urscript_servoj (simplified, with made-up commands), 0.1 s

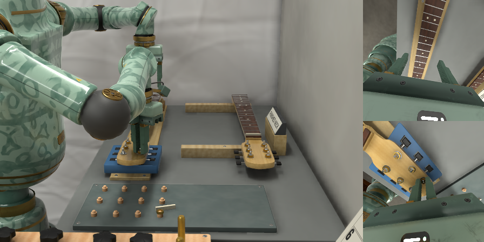R joints 72 22 -80 116 -154 124 166, 364 -47 54, 0 0 -100, 87 -49 0, 12. L joints 80 76 -71 134 128 -117 6, 343 313 141, 0 0 -100, 100 0 0, 75. Torso joints 339. Base. Camera 502 -1183 469, -3 96 -29, 100 3 -1
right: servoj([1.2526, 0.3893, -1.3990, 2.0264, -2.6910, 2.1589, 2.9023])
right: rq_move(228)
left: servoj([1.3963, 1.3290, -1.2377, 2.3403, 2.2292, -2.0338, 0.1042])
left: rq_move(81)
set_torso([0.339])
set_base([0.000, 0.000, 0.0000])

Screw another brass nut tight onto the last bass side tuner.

right: servoj([1.2550, 0.3899, -1.3995, 2.0265, -2.6886, 2.1570, 2.8964])
right: rq_move(255)
set_base([0.000, 0.000, 0.0001])
